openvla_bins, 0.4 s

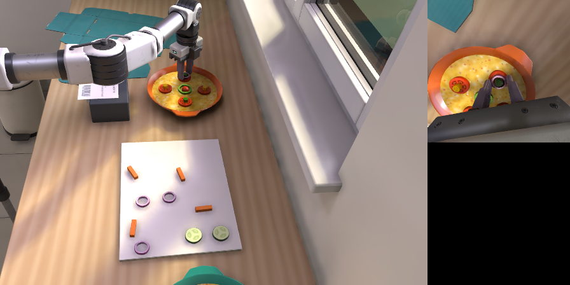R -97 -234 1296, -10 70 71, 60 -53 60, 33. Base. Camera 815, 10 -69 -71

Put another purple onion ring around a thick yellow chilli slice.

128 126 126 128 128 128 95 128 128 128
